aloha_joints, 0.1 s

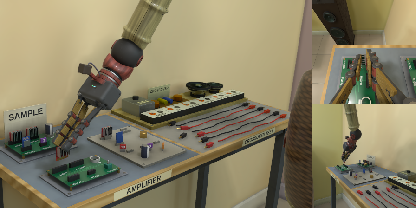R joints -12 41 38 75 92 36 38, 688 305 94, 25 66 -71, 94 -34 1, 12. Torso joints 391. Camera 131 1127 509, 35 -89 -30, -92 -39 6
[-0.204, 0.708, 0.658, 1.311, 1.607, 0.636, 0.668, 0.09, 0.391]

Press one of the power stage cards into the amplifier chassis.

[-0.202, 0.735, 0.678, 1.285, 1.669, 0.659, 0.645, 0.00, 0.391]
